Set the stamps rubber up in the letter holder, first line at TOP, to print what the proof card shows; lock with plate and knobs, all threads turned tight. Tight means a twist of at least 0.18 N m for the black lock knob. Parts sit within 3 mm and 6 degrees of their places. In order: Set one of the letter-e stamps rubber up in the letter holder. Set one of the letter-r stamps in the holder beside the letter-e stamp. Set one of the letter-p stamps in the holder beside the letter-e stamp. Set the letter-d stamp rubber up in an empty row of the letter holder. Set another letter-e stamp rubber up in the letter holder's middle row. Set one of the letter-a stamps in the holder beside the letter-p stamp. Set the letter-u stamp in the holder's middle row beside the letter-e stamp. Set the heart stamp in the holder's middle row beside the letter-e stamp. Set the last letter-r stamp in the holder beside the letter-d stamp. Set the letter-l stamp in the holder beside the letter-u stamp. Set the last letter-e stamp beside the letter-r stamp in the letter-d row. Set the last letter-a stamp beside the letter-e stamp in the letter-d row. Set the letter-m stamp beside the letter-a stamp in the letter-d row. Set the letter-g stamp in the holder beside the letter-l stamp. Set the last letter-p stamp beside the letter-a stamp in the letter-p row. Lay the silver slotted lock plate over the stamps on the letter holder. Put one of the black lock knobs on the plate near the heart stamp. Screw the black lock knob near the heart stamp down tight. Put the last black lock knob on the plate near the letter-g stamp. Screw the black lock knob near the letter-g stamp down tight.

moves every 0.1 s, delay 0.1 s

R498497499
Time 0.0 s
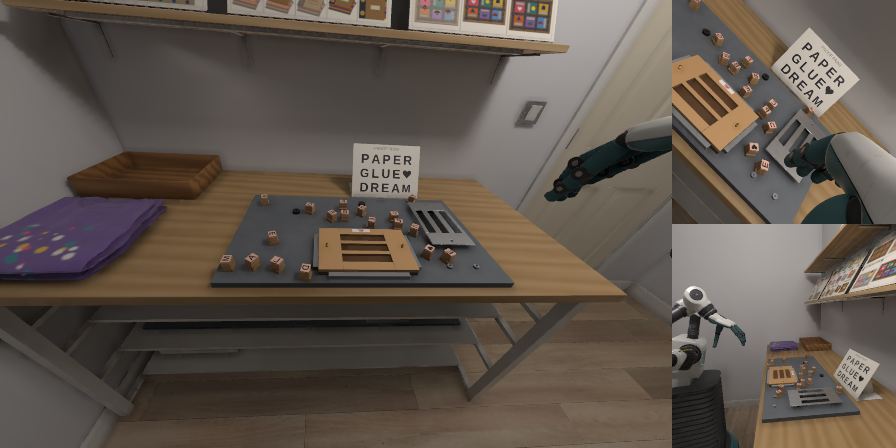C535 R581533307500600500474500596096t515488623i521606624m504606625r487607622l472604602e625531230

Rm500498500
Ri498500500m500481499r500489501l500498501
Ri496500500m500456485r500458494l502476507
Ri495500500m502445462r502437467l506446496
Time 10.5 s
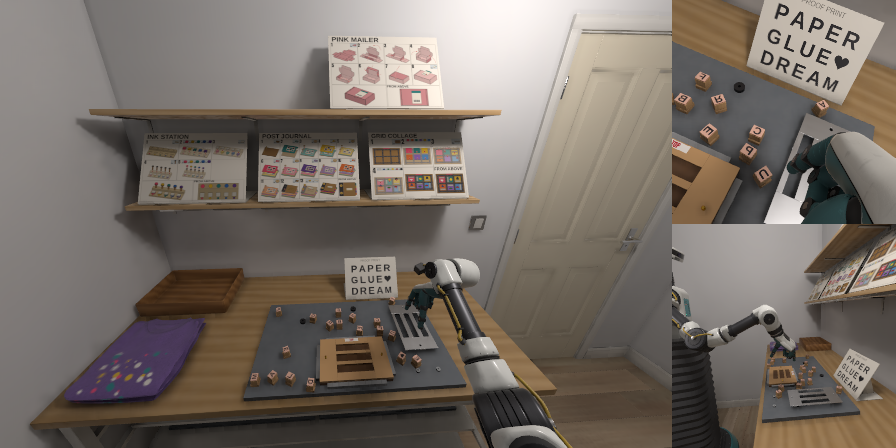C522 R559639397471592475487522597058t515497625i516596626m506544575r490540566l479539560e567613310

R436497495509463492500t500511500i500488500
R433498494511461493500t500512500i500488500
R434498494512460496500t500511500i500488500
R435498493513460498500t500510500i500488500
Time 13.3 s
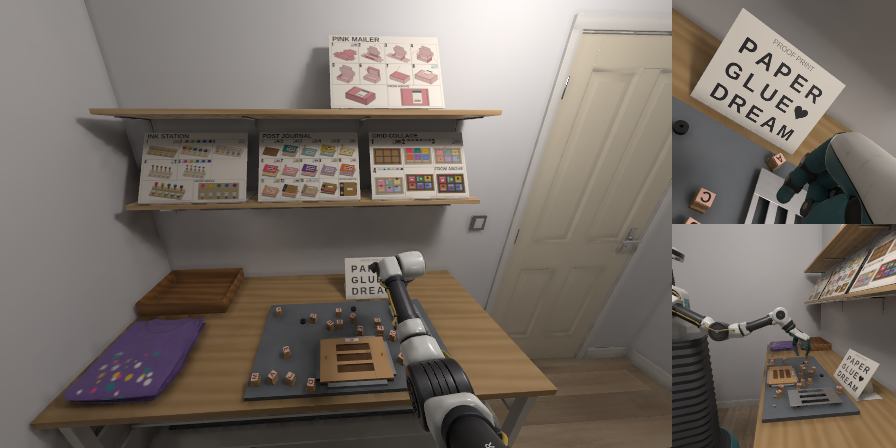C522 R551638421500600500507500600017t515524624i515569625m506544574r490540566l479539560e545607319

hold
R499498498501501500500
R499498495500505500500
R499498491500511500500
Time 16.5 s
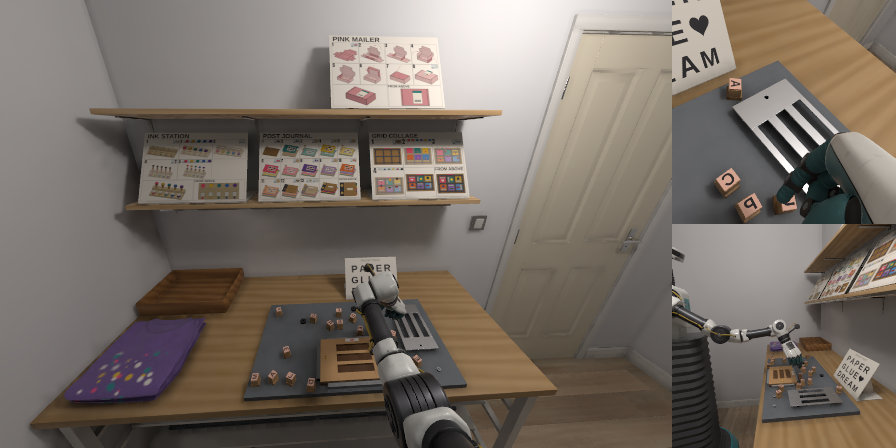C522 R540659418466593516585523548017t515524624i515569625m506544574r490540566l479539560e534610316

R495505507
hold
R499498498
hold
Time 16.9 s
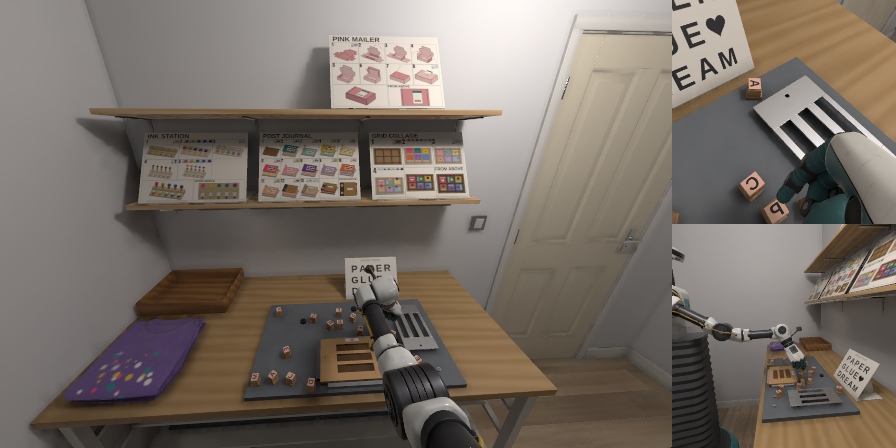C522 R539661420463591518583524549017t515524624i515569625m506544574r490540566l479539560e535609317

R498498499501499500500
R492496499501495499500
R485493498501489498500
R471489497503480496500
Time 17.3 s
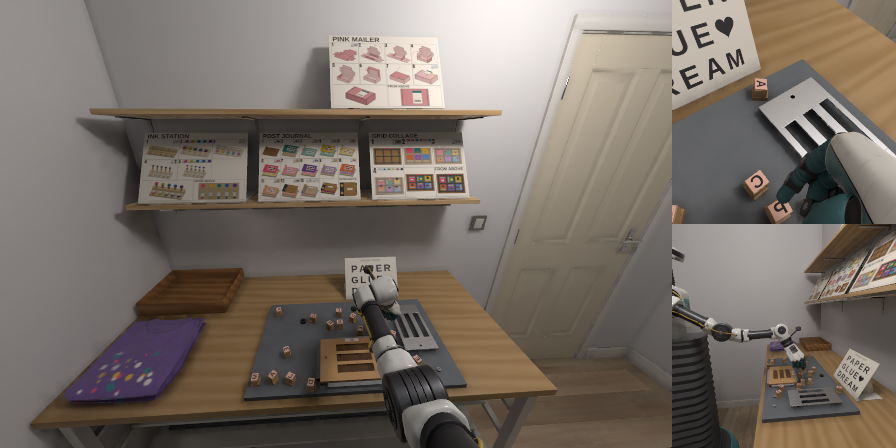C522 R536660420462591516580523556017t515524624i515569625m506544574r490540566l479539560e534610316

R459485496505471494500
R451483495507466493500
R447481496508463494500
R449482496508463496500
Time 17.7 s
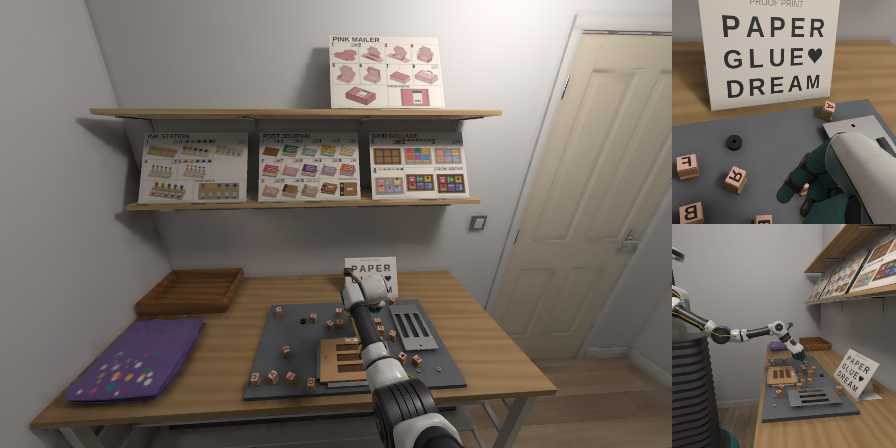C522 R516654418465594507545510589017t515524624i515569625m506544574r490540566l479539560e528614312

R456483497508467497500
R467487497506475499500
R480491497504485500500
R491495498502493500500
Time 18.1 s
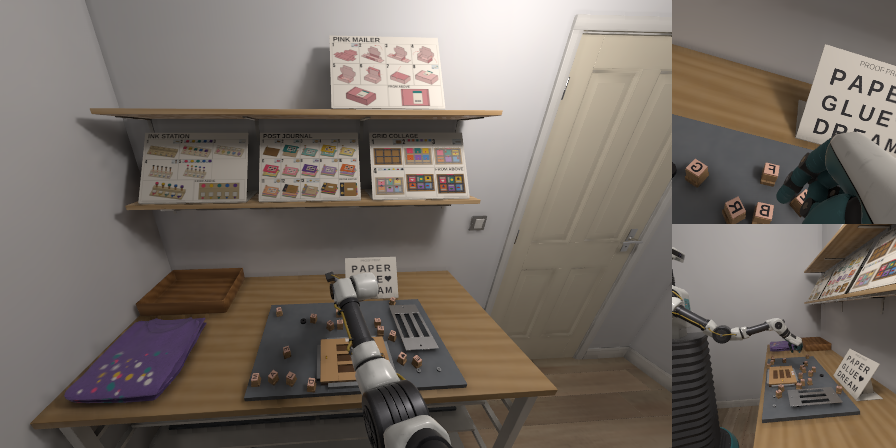C522 R502649417466594503509500600017t515524624i515569625m506544574r490540566l479539560e525614312

hold
hold
hold
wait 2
R499498498 B505504499
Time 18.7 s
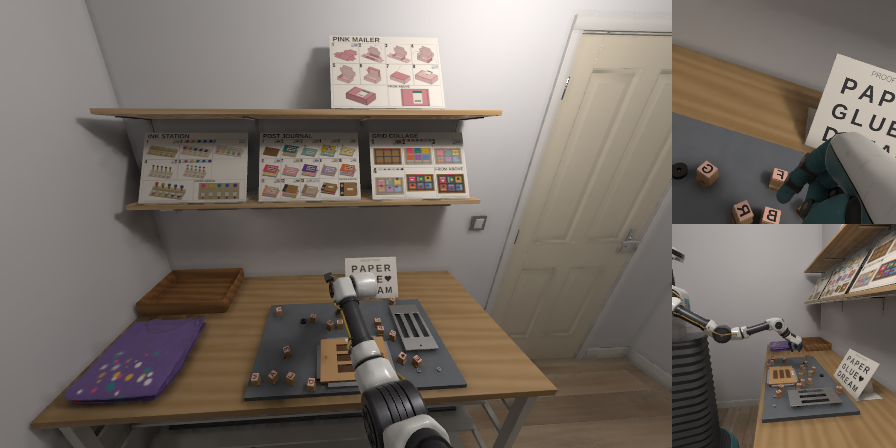C522 R501649417466594503507500600017t515524624i515569625m506544574r490540566l479539560e525613312

B513512498
B522520497
B530527496
B536532495
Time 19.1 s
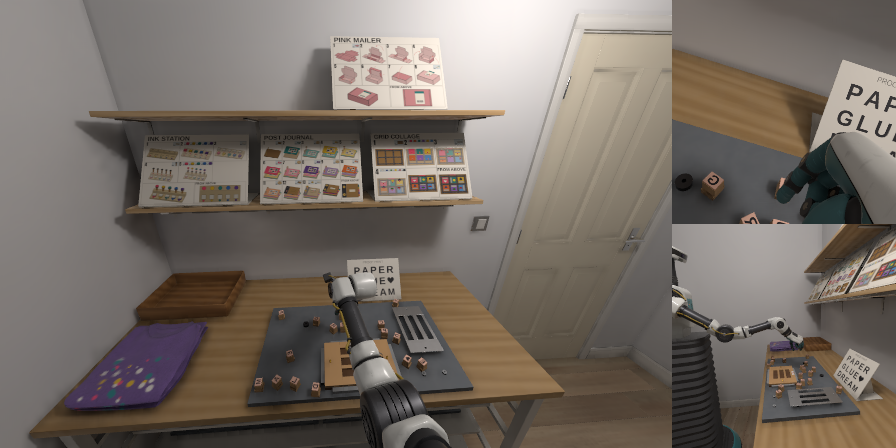C521 R500648417466594503507500600017t515524624i515569625m506544574r490540566l479539560e522613313

B540535495
B540535495
B537533495
B533529495
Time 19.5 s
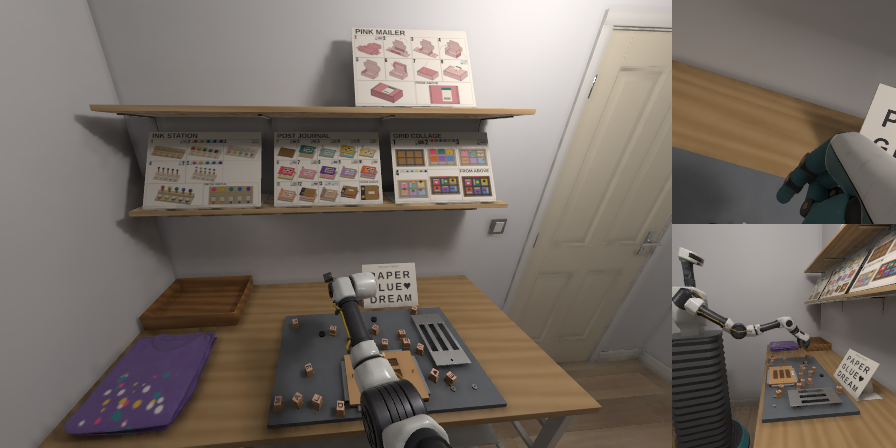C522 R502649417466594502507500600017t515524624i515569625m506544574r490540566l479539560e526613311

B527524496
B519516498
B510509499
hold
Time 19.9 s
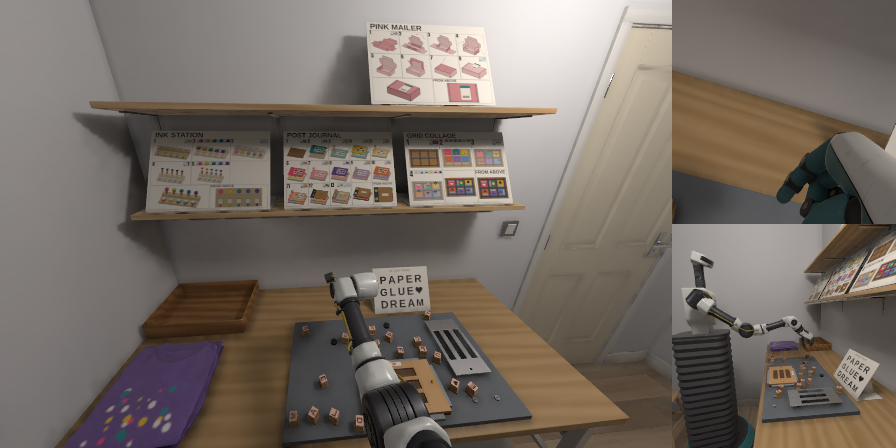C522 R503649416466594502507500600017t515524624i515569625m506544574r490540566l479539560e527614310

hold
hold
hold
hold
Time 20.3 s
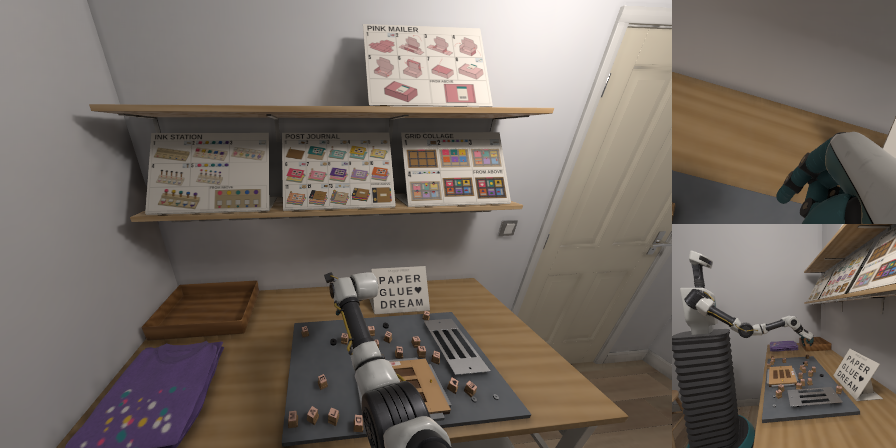C522 R501648417466594503507500600017t515524624i515569625m506544574r490540566l479539560e524614312

hold
hold
hold
hold
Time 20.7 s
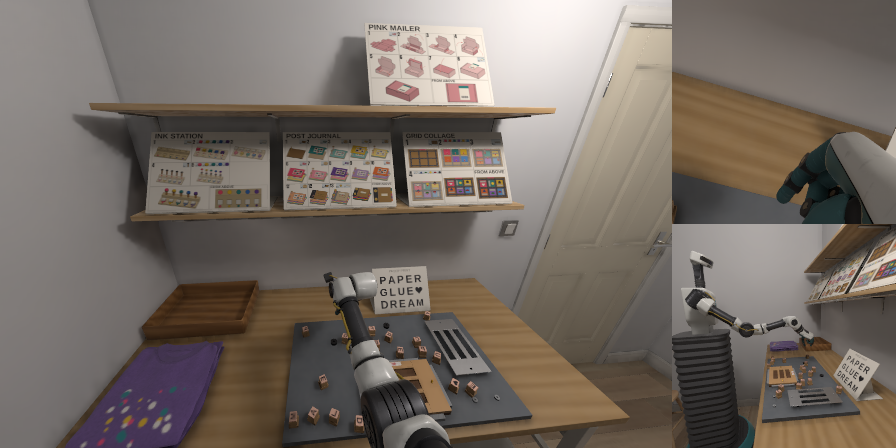C522 R501649417466594503507500600017t515524624i515569625m506544574r490540566l479539560e525614312

R501498498500499500500
R506501496500494498500
R515505493500487495500
R531510487501475490500
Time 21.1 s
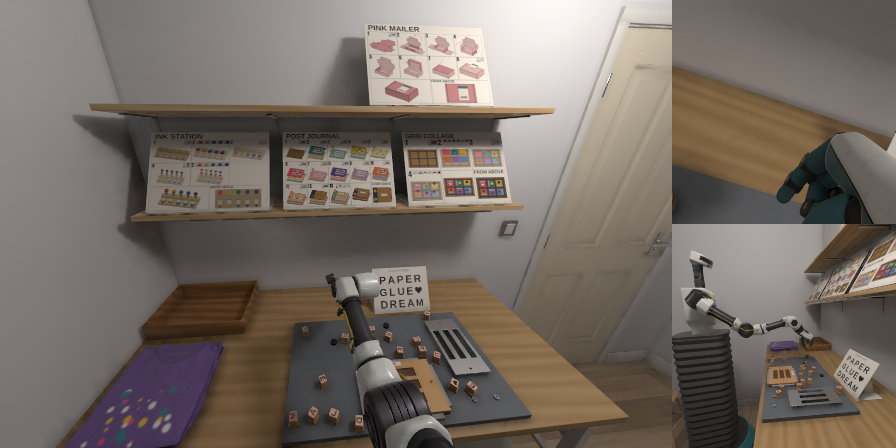C522 R505650416469595499498500600017t515524624i515569625m506544574r490540566l479539560e528614312

R545514481503465487500
R553517477505459486500
R555518475507456485500
R555518474510455486500
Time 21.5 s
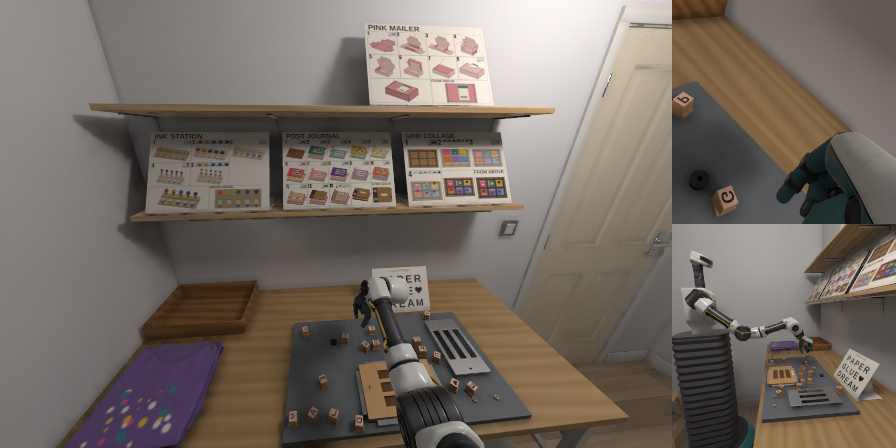C522 R527658407492600495443499582017t515524624i515569625m506544574r490540566l479539560e544618311

R555518473511455488500
R554518473512457491500
R551516475513460494500
R539512481510470496500
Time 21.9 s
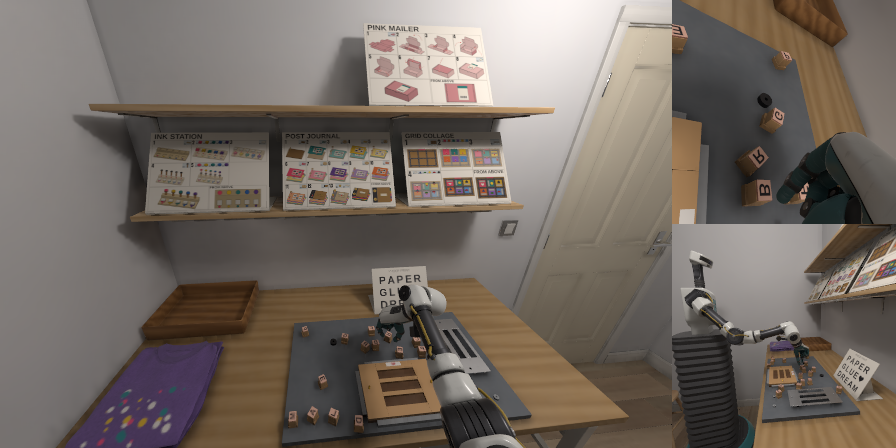C522 R550666398504599514405500532017t515524624i515569625m506544574r490540566l479539560e563619307

R525507487506481498500
R510503494503491499500
R503500497501497500500
hold
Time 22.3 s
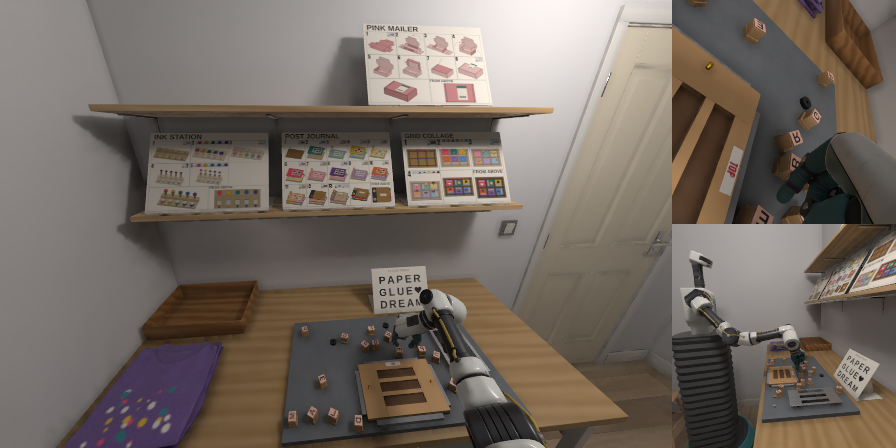C522 R557669395503598521401500515017t515524624i515569625m506544574r490540566l479539560e568618306

hold
R497506502
R495514505
R494518506
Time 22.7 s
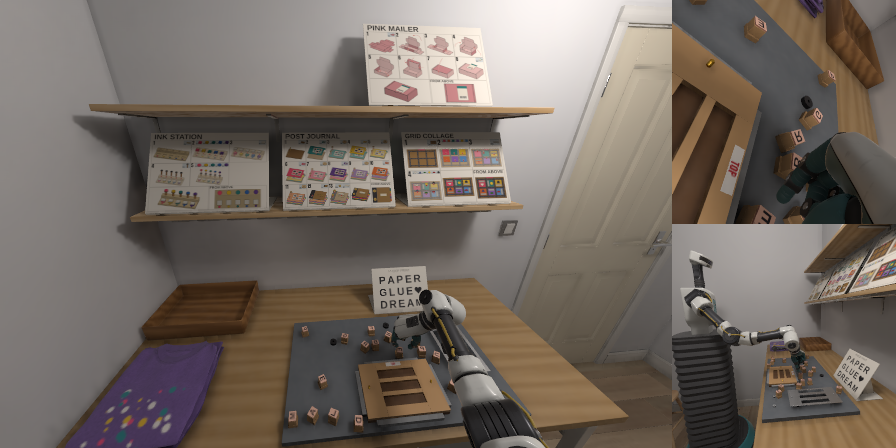C522 R556672396502598521401499515017t515524624i515569625m506544574r490540566l479539560e565616308

R497518505500500499500t500505500i500496500
R498513502
R499506500i500496500
Rt500504500i500495500
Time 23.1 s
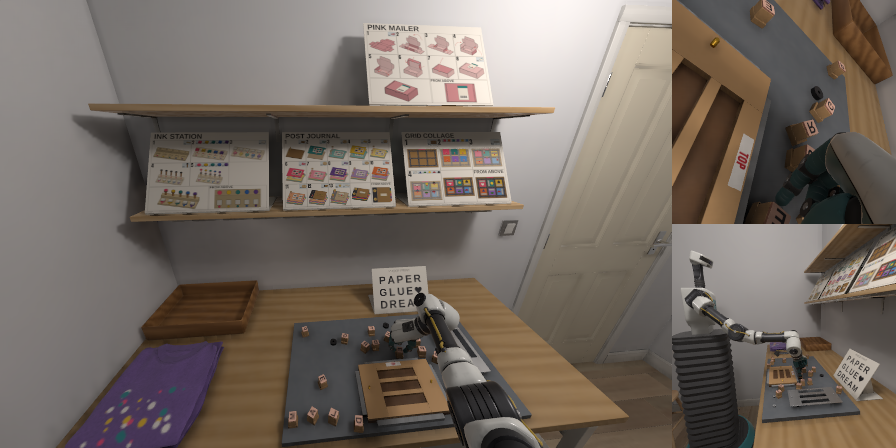C522 R556679398503598520401500515011t515529624i516566625m506544574r490540566l479539560e562613312

hold
R499498498t500504500i500495500
Rt500501499i500497499
Rt501506498i501493498m500500499r500500498l500500499
Rt501511496i502489496m500500497r500500497l501500497
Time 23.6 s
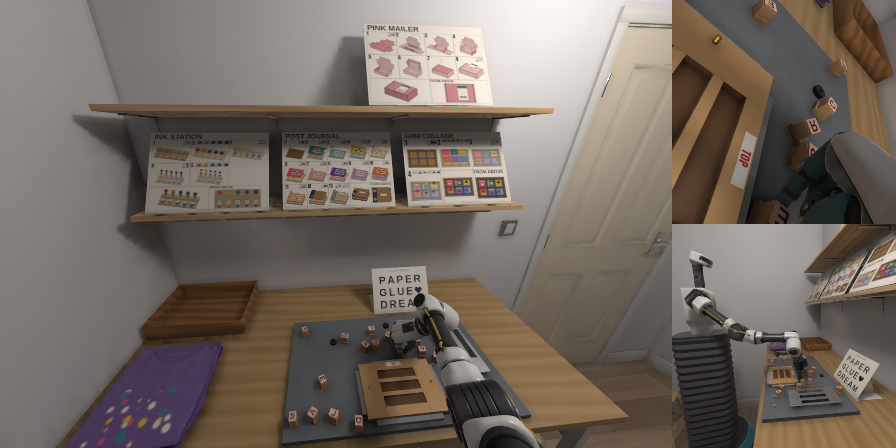C522 R556679398503598520401500515008t515530624i516562625m506544574r490540566l479539559e561612313

Rt501513496i501489496
R499496498i501488497m500500497r500500497l501501497
R499494498t501512497m500500497r500500497l501500498
R499488498i502488496m500500497l500500498
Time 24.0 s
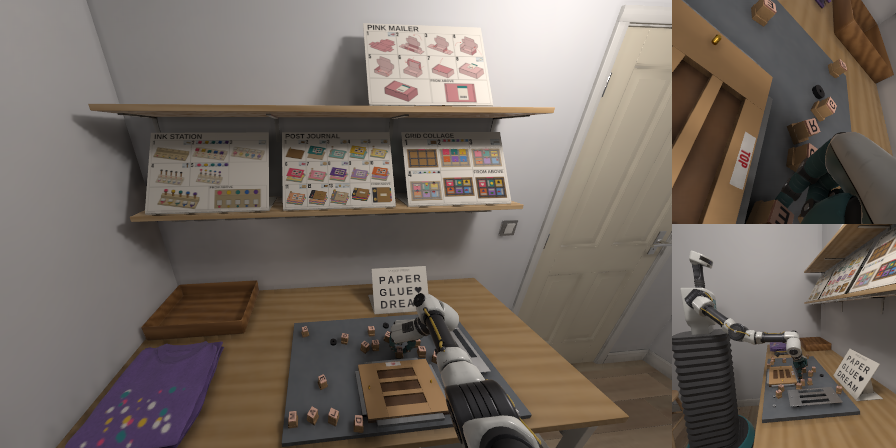C522 R555678398503598521401500515006t515532624i515561626m506544570r490540562l479540556e561613312

R499481498500501500500m500500497r500500497l500500498
R499472497500504500500
R497467494500508499500m500500497r500501497l500501498
R493476490500516499500
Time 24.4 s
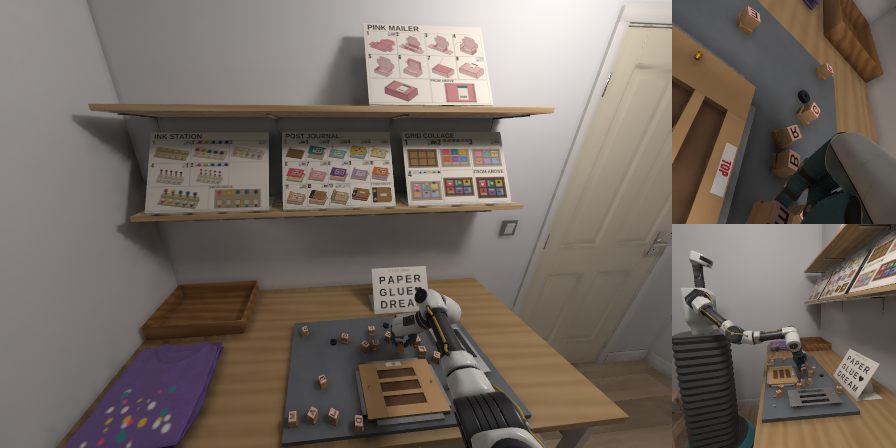C522 R555668397505598520402501521007t515531624i516561625m506544567r490540559l479540554e565618307

R489486486499524498500m500500497r500501498l500501498
R486493483499530498500
R483496481499535498500m500501497r499501499
R482498479498541498500
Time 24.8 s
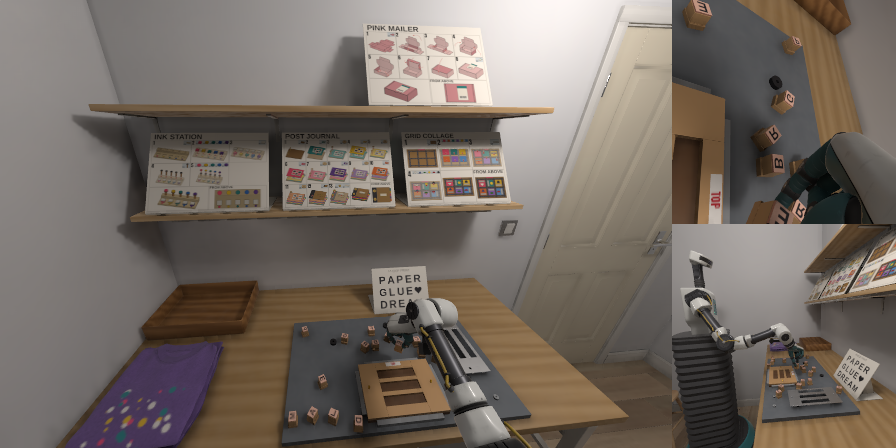C522 R550665391516598514420504560007t515531624i516561625m506544564r490541557l478541552e565630294

R481498478498545498500
R482499478498545498500r500501499l500501499
R484500481497540498500
R487503485497532499500
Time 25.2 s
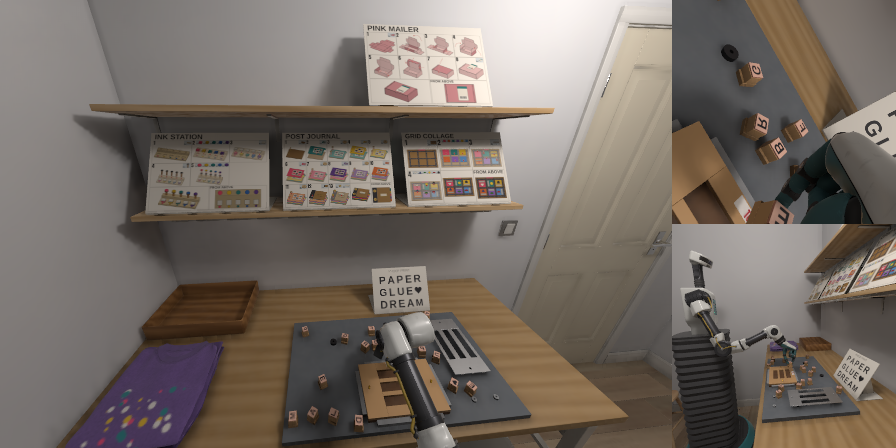C522 R544665381522598498472508596007t515531624i516561625m506545562r490542556l478542551e548639284

R493510491498519499500
R497517495499509499500
R499515498
R499510499
